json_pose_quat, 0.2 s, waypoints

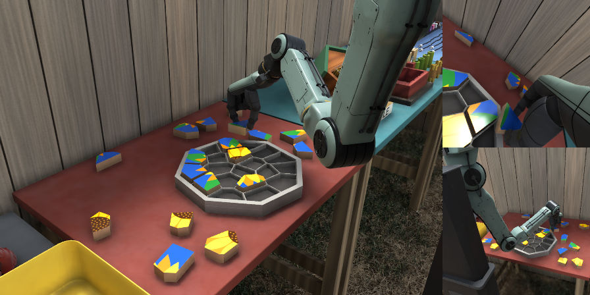R 536 -261 96, 0 1 -100, 100 -5 0, 18, tips 20 29 149, 20 78 150, 8 54 76, -14 52 67. Base. Camera -101 667 606, 54 -70 -47, -79 -61 0
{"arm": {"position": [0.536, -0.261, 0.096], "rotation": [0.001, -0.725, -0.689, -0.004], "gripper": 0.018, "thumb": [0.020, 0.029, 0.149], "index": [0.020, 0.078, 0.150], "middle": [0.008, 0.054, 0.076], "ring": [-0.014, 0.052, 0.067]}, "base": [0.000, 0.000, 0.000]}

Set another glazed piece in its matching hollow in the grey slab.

{"arm": {"position": [0.507, -0.250, 0.091], "rotation": [-0.002, -0.852, -0.524, -0.002], "gripper": 0.003, "thumb": [0.022, 0.046, 0.145], "index": [0.023, 0.062, 0.146], "middle": [0.008, 0.053, 0.077]}}
